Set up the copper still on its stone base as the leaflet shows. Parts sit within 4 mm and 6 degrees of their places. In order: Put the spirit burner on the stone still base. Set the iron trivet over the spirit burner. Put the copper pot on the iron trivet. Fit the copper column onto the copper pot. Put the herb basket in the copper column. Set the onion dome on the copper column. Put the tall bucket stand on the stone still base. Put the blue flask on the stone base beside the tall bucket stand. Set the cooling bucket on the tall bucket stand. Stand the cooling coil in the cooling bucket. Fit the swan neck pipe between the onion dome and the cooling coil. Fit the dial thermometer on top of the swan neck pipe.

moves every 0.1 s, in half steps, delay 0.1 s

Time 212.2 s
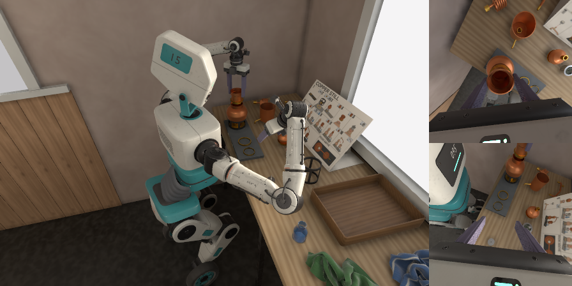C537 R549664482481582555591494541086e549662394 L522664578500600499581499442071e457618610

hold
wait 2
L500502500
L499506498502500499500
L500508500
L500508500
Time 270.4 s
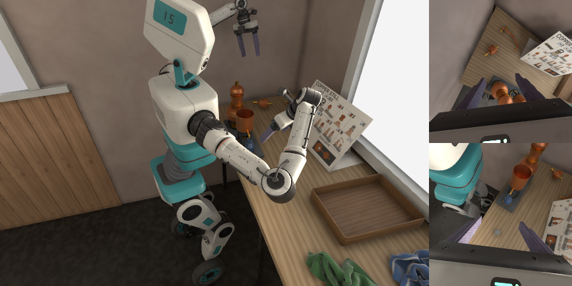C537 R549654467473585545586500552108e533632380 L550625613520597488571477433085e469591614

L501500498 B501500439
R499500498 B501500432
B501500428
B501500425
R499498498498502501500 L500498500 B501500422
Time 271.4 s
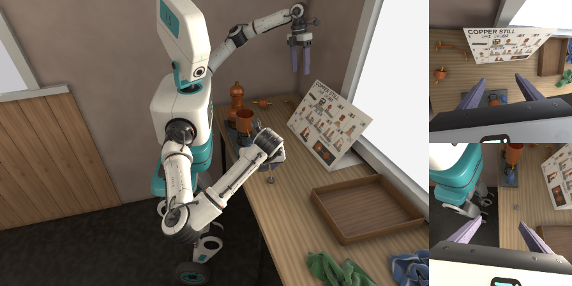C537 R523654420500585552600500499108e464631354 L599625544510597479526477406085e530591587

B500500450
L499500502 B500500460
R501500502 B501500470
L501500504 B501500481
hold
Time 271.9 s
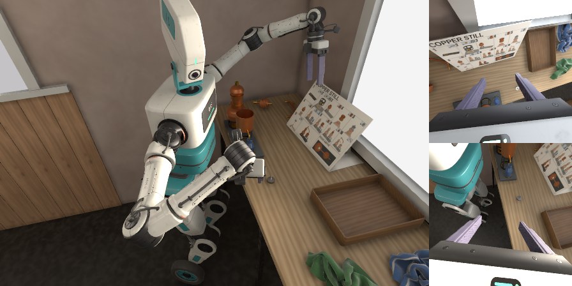C537 R513654411508585552599500485108e445632354 L605625523507597478513477403085e543591576

R501500502
hold
L500500500
L500500500
hold
hold
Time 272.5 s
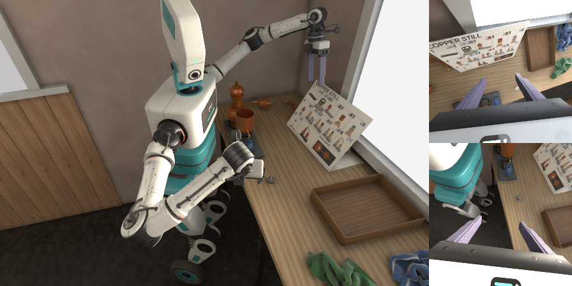C537 R513654411507585552599500486108e445632354 L605625524508597478513477404085e543591576

L497506511500494500467
L494514524498488501500
L489528544494474502500
L484540564493462504500
L478548580491450504500
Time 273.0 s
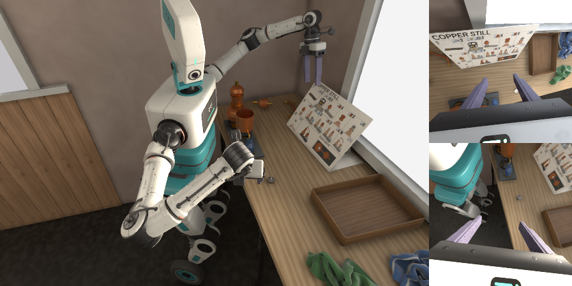C537 R513654411508585552599500486108e445632354 L603631533511597477531474408053e539595588

L475554587489442507500
L474558590488440509500
L472560590488442509500
L471562593490442509500
L467562594490442511500
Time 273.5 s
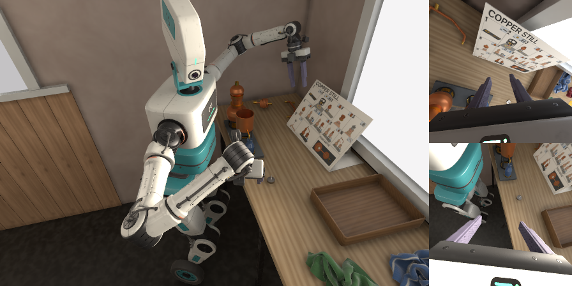C537 R513654411508585552599500486108e445632354 L596647557518595474576470442052e523610610

L465562594491444513500
L465562594491444515500
L463562595492444517500
L461562593494442516500
L458562592496442518500
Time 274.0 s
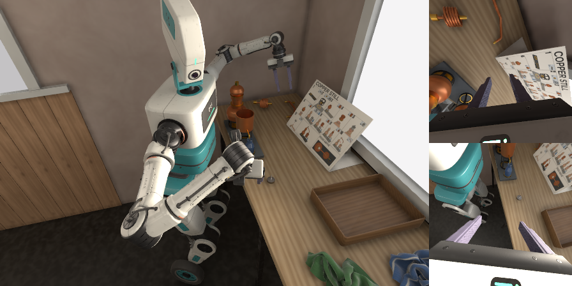C537 R513654411508585552599500485108e445632354 L585664583520595476597478493052e505627621

L456560592499442519500
L454558593499440521500e456546507
L452558593501438520500e462540506
L454558591503438520500e462532504
L451558589506436521500e463528501
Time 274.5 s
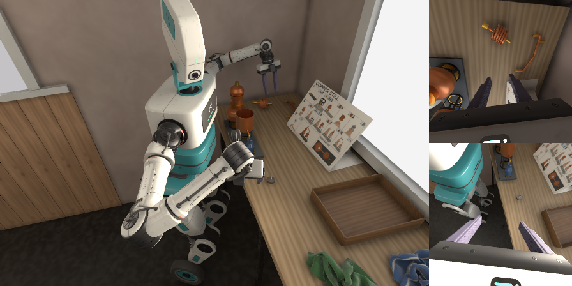C537 R513654411507585552599500485108e445632354 L572681608513598485587496548052e493638624

L452554585507434519500
L452556583509432518500
L453554579510432516500
L457552571509436512500e475512500
L467546556508452508500e481514499
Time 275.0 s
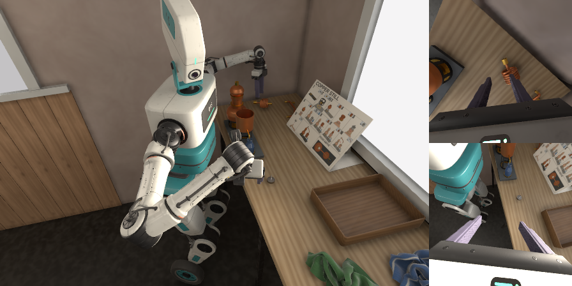C537 R513654411508585552599500485108e445632354 L559696630503600496542502591052e484642624

L477540537506470507500e489510499
L489528520505484503500
L496518507
hold
L500502500500500500500
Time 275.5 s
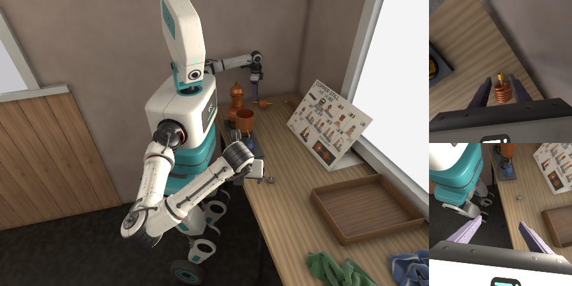C537 R513654411508585552599500485108e445632354 L556702636500600500528500596052e482644623

L500500500
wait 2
L500508500
L500520500
L500536500
L502546499
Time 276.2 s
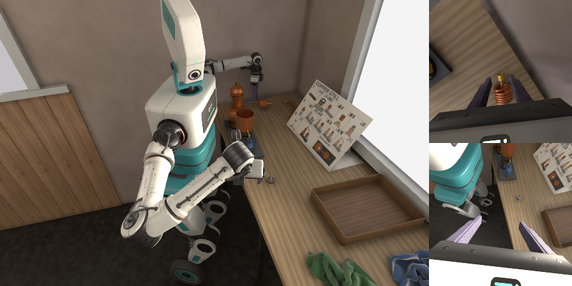C537 R513654411508585552599500486108e445632354 L556707636500600500527500596052e482644623

L500546500e499508498
L500540500
L500530500
L500518500
hold
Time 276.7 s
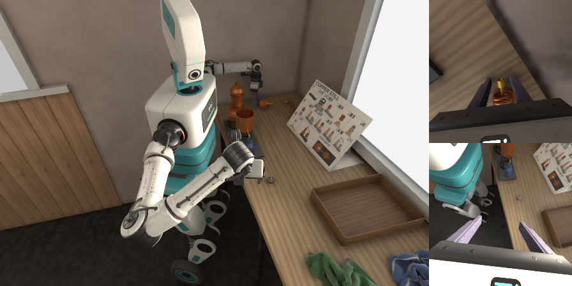C537 R513654411508585552599500486108e445631354 L556716636500600500527500596052e482645623

hold
L500500500500500500460
L500500500500500500460
L500500500500500500460
hold
L500500500500500500460
L500500500500500500479
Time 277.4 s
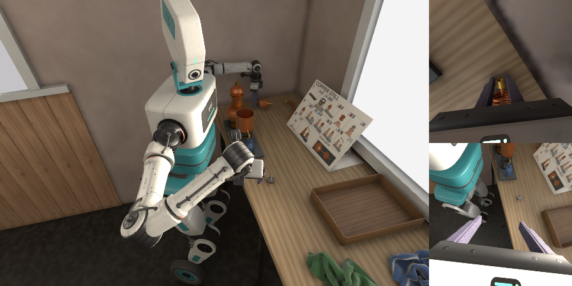C537 R513654411508585552599500486108e445631354 L556716636500600500527500596021e482645623

hold
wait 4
L500486500
L499470498
L501458489498500499500
L502450475493498496500e491510498
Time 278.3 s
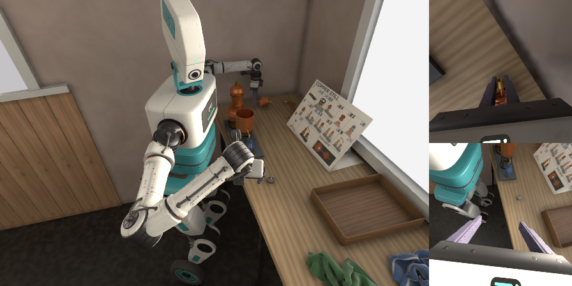C537 R513654411507585552599500486108e445631354 L556711635500600499527500596021e482644623

L501440442482498488500e476526494
L499434409475496482500e469532492
L494432390467494484500e467524492
L490432385461494485500e465510495
L484432386457494493500e471494499
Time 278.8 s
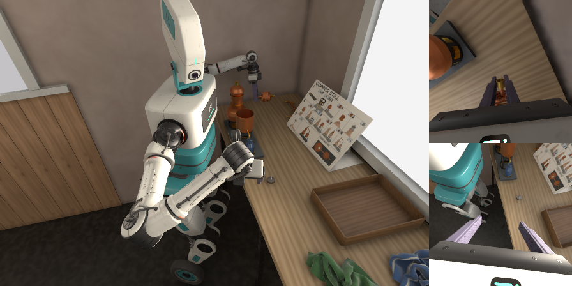C537 R513654411507585552599500486108e445632354 L555694611514596476525520595021e474650622

L480430385456492499500e484492500
L476428386456492507500e496500499
L473424389458494513500
L470422394462496520500e510478508
L467422397466496528500
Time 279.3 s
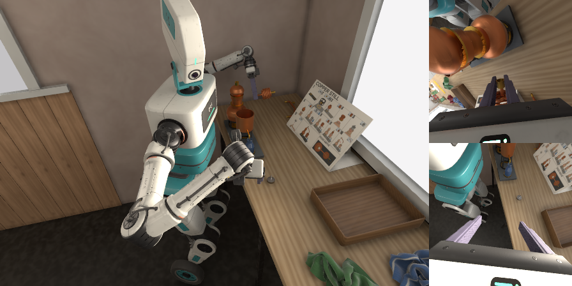C537 R513654411507585552599500486108e445632354 L549674581510582443515555582021e472647622

L463422400470494537500
L460422405475494546500
L460424411481494553500
L460424418485494560500e561464504
L462428425487494568500e564470500
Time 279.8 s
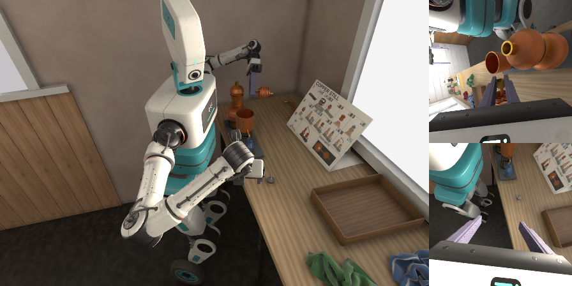C537 R513654411508585552599500486108e445632354 L538653556481567428482570569021e484637624

L463432431490492573500
L465436437495490576500
L468442442496490580500
L472448449497492582500
L478456454495492582500
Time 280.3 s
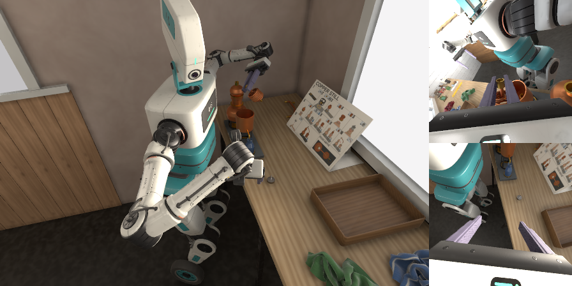C537 R513654411507585552599500486108e445631354 L529636539448535422433541562021e498630623

L482468461494492580500
L488482470496494571500
L493504481496496549500
L497524490498498525500
L497530497501500510500
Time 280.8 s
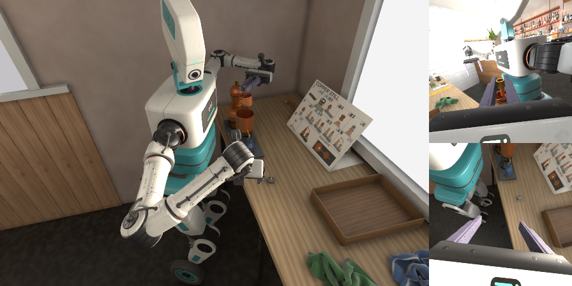C537 R513654411508585552599500486108e445631354 L526635532442500419419502558021e499629623

L498528501
L500518500
hold
L500500500
hold
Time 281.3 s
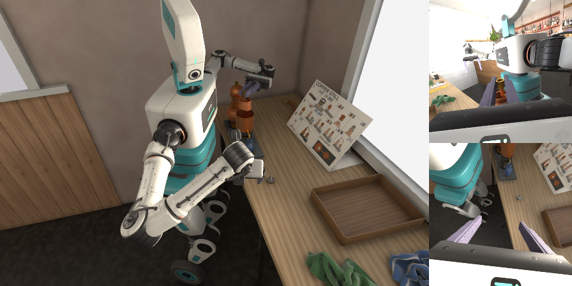C537 R513654411508585552599500486108e445631354 L526638532442500419419500558021e500629623

hold
L500512500498500501500
L500526500
L501540498
L501546498498500501500
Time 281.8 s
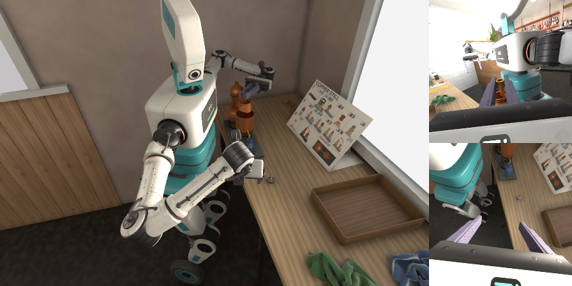C537 R513654411508585552599500486108e445631354 L526644532442499419419501558021e501629622

L501548498
L500548500
L500538500
L500524500
L500510500
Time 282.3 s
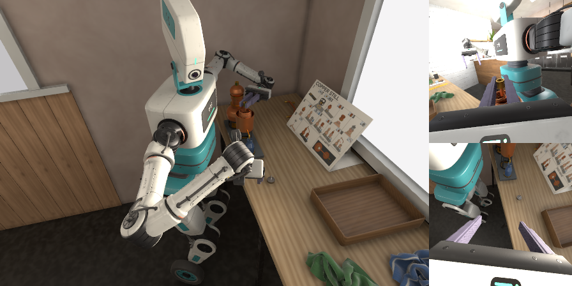C537 R513654411508585552599500486108e445631354 L526654532442498419419501558021e504629621

hold
L500500500
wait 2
L500504500
L500508500
L500510500
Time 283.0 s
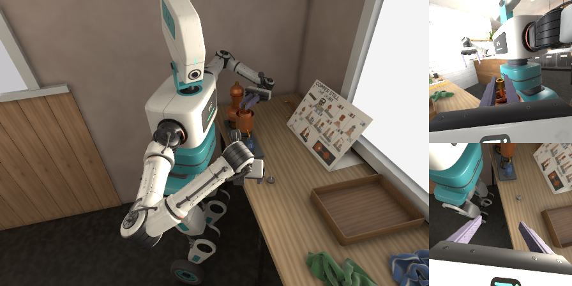C537 R513654411508585552599500486108e445631354 L526656532442499419419501558021e505629621

L500512500
L500512500
L500510500
L500510500
L500512500
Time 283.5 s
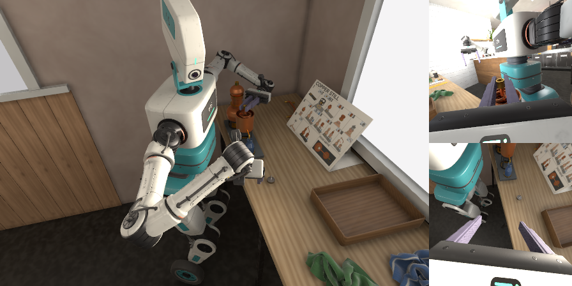C537 R513654411508585552599500486108e445631354 L526659532442499419419501558021e506630621

L499512498
L499510498
hold
hold
L500502500500500500516
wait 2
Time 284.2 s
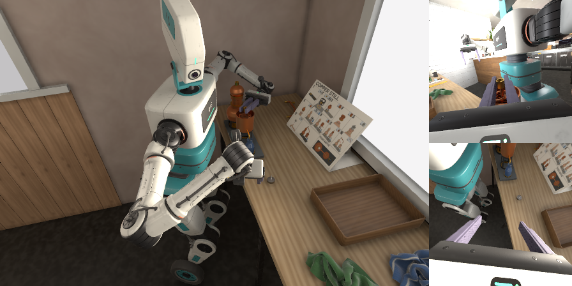C537 R513654411508585552599500486108e445631354 L526661532441499419419501559021e507630621

hold
hold
hold
L501498502
L509500510
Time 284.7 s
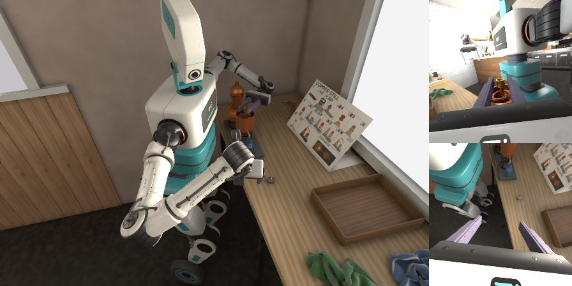C537 R513654411508585552599500485108e445631354 L526661532441499419419501559037e507630621

L519500524
L532500543
L542498557498500494505
L549490561499504473500
L551482559497512449500
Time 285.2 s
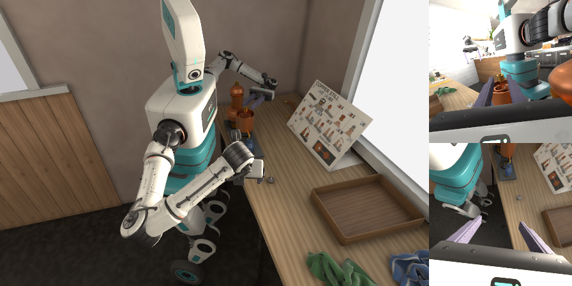C537 R513654411508585552599500486108e445631354 L535660544441503419420508559037e509629620

L551486553495518433500
L552498546495522427500
Re499500498 L554508546495526427500e535480483
L556516549494530431500e538476478
L556522547496532439500e539476477
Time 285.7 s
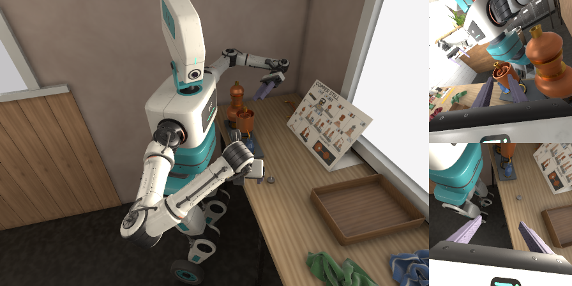C537 R513654411508585552599500485108e445632354 L550660558439540432455554571042e517625616

L555526543498532445500e537470476
L557530545497534449500e537468474
L559534551499536451500e536470472
L563542552499538451500
L568544554499540451500
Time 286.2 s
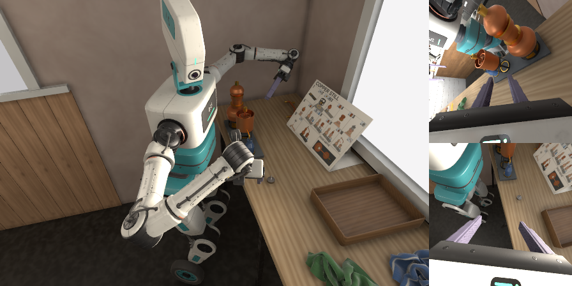C537 R513654411507585552599500485108e446632354 L566669572446567449509564576042e527618609

L568546554502542454500
L569548556505544455500
L571550556507546455500
L573550557509548456500
L574550559512552460500
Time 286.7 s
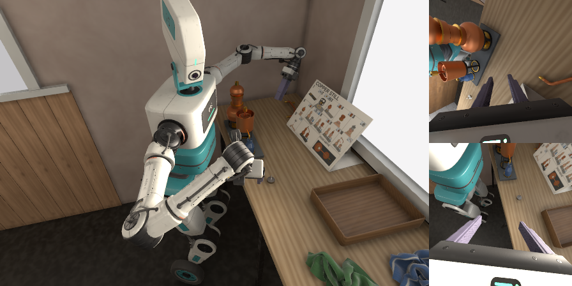C537 R513654411508585552599500486108e446632354 L585681587462588473563546562042e535618602

L574550559513554462500
L574550559517558462500
L576548559522560465500
L571546558525564469500e505502497
L569542556530566471500e499498502
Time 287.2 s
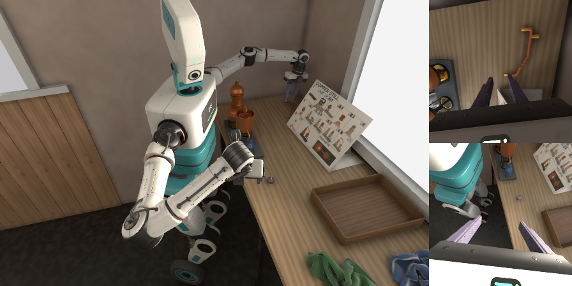C537 R513654411508585552599500485108e446632354 L604694604486599504597513521042e539619598

L563540552533566477500
L557538545534562481500e496516509
L544536534528548488500e494522508
L528534521519530493500e499518502
L515526510509516496500e502508499
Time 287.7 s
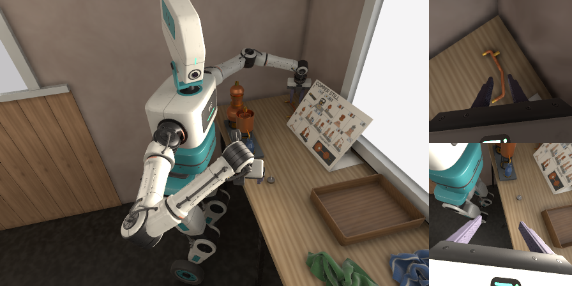C537 R513654411508585552599500486108e445632354 L617703615508595531597500474042e539622599

L505518505
hold
L498504501
hold
hold
hold
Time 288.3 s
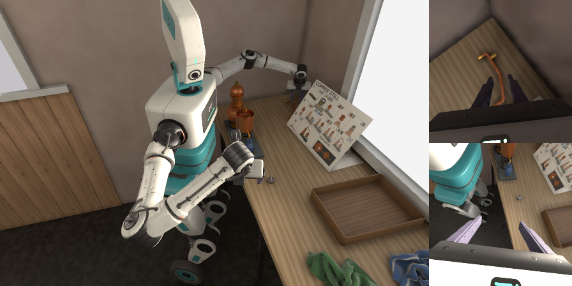C537 R513654411508585552599500486108e445632354 L618706615510594532596500471042e539623599

L500512500502500499500
L498528501
L498542501
L499546502501500502500
L500538500
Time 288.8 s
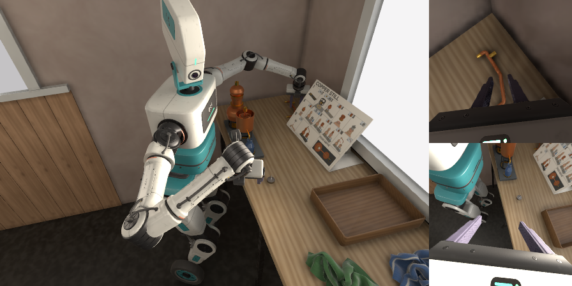C537 R513654411508585552599500486108e446632354 L617714616509594533596500472042e540626598

L502524499
L500510500
hold
L500500500
L500500500500500500460
L500500500500500500460
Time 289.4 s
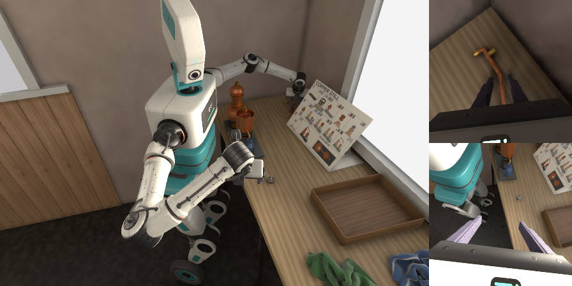C537 R513654411508585552599500486108e445632354 L618717615509594533596501471042e541627597

L500500500500498500460
L500500500500498500472
L500502500500500500500
hold
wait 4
L500488500
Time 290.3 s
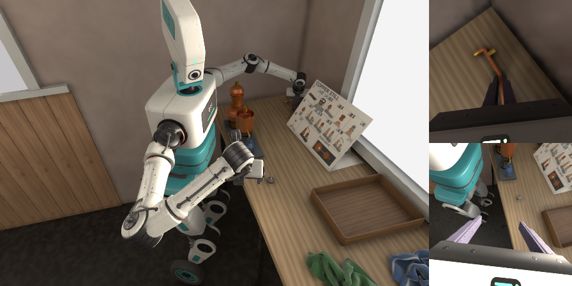C537 R513654411508585552599500486108e445632354 L618717615509594533596500472012e541628597

L499470498
L497442497498500499500
L490422492496498499500
L477412477488492501500
L468410459482488501500
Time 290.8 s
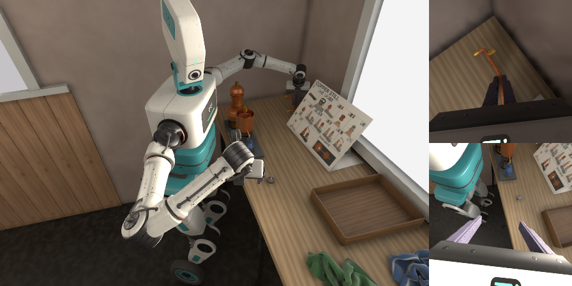C537 R513654411507585552599500486108e446632354 L615701613509595529597499474012e536621602

L461416440475486498500
L459422422472484495500
L461430409471484493500
L467436397473484491500e467490523
L471440390474486488500e474490517
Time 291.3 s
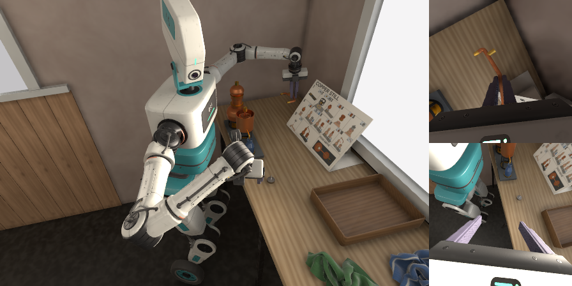C537 R513654411507585552599500486108e445632354 L605680591513599507599488490012e525617610

L474444387477486485500e482492511
L480450385481486484500
L483452382483488484500
L485454382487490483500
L488454383491492482500
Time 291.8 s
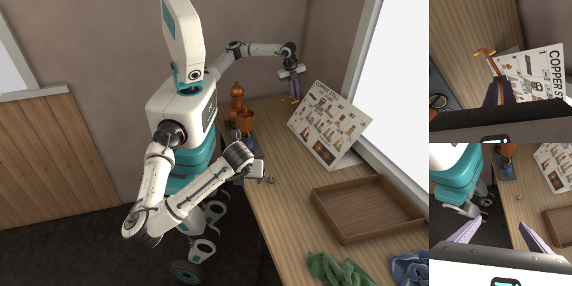C537 R513654411507585552599500486108e446632354 L600666560529596494596471504012e523615611

L490456383493494481500e524468475
L492460384494496479500e530460465
L494460384498496478500
L496460383502498477500
L498460383505500474500
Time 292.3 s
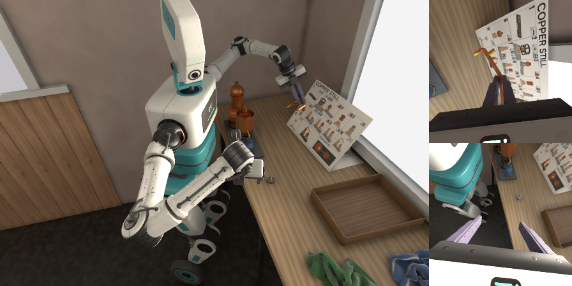C537 R513654411507585551599500486108e446632354 L598655528548588494588453509012e533604600

L498462385507502471500
L498462385508504469500e541446404
L500460384508506469500e534446394
L503460385512508466500e526452386
L505462387514510465500e518460381
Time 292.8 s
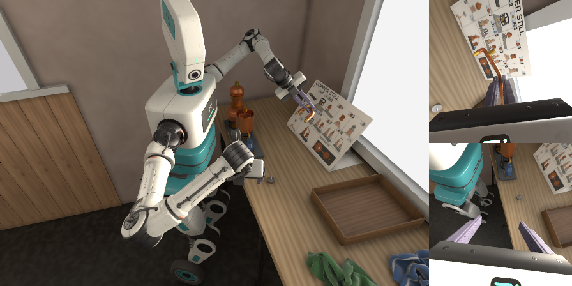C537 R513654411507585551599500486108e446632354 L598644497571570499570429500012e544590572

L505464387516514460500
L503464387518516458500
L504464389517518456500
L505464393519522454500
L503468400518524450500
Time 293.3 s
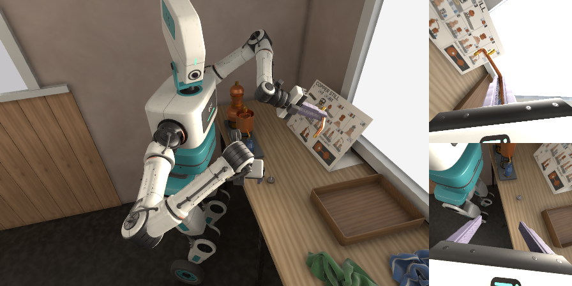C537 R513654411507585551599500486108e446632354 L600635466593538496536409477012e545584539

L503472408515524448500
L501478419514526451500
L501482432512524453500e486510440
L499490449508522461500e490512453
L497498464504518470500
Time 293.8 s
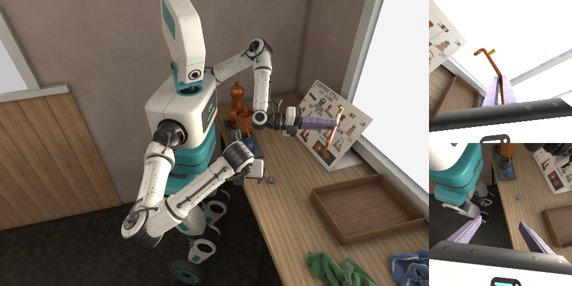C537 R513654411508585552599500486108e445632354 L600629446597496477487408463012e541587521

L498504478503512481500
L499504488501506489500
L499502496501502496500
hold
hold
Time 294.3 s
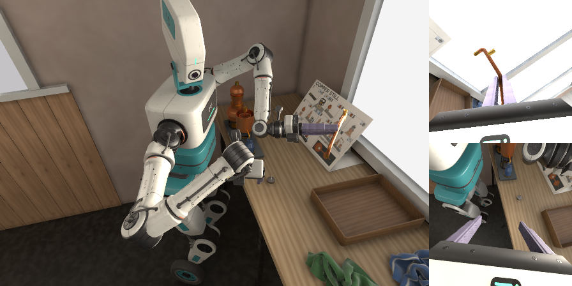C537 R513654411508585552599500486108e445632354 L600630442595486471476410463012e541589518

hold
L500500500 B500500501
B496500506
B490500516
B483500527
B477499539
R501500502 L499500504 B471498549
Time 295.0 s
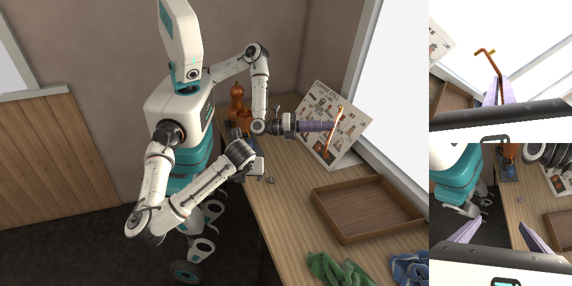C537 R512654416504585552600500491108e450632355 L598630452596487477478410462012e533589526

B466498557
L499498502 B461498564
B457498570
B455497574
L500498500500498500500 B454497577
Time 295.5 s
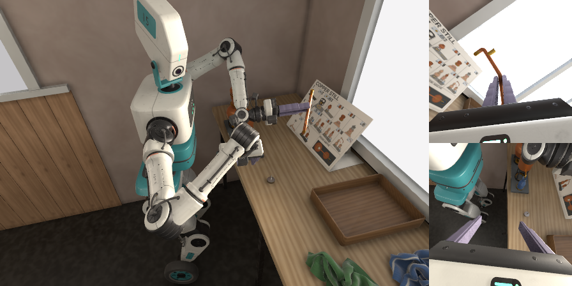C537 R509654436492585551599500515108e463632362 L583630491599486500488410458012e501589548

R500500500 L500500500 B454496578
B455496576
B456497573
B459498569
B462498563
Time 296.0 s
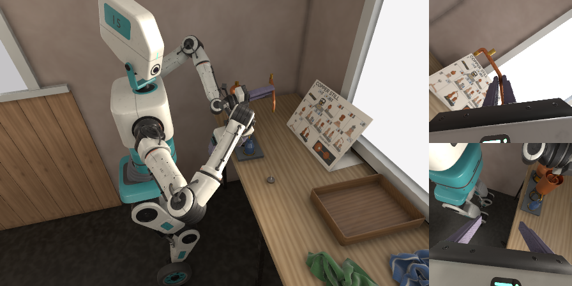C537 R498654457477585547590500543108e475632373 L553630532595487529501410456012e459589562

B467498555
L501500498 B472498546
B479499536
R502500499 L504500499 B485500525
R502500499 L504500499 B492500514
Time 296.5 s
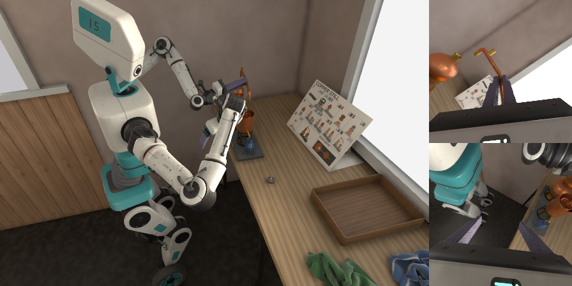C537 R488654468470585542581500558108e480632381 L529630552588486546509410457012e434589565

R501500498 L503500497
hold
hold
L498500501
hold
